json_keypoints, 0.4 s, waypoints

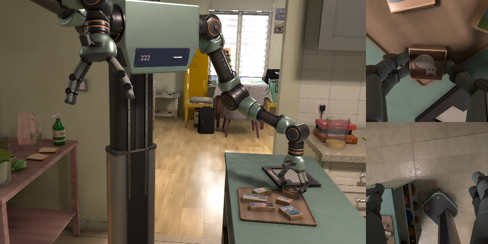R 418 -373 473, 31 -12 -94, -67 -73 -13, 126, tips 0 -75 146, 12 74 147, -12 74 147. L 404 440 32, 0 0 -100, -100 -8 0, 47, tips 0 33 145, 12 -32 146, -12 -32 146. Base. Camera 1240 -736 619, -78 58 -23, 59 80 3
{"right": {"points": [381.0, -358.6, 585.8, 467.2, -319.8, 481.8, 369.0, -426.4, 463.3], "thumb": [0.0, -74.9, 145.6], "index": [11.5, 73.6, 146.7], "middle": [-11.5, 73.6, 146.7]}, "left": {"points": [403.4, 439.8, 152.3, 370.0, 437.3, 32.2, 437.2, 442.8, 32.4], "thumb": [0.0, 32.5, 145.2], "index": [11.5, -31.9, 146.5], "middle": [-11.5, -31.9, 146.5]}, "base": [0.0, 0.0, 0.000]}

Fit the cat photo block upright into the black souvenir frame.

{"right": {"points": [380.8, -358.8, 585.2, 467.0, -320.0, 481.4, 368.9, -426.6, 462.8]}, "left": {"points": [383.0, 447.3, 181.2, 367.3, 459.2, 59.9, 419.5, 460.7, 64.7], "thumb": [0.0, 21.1, 142.5], "index": [11.5, -22.9, 144.7], "middle": [-11.5, -22.9, 144.7]}, "base": [0.0, -0.1, 0.000]}
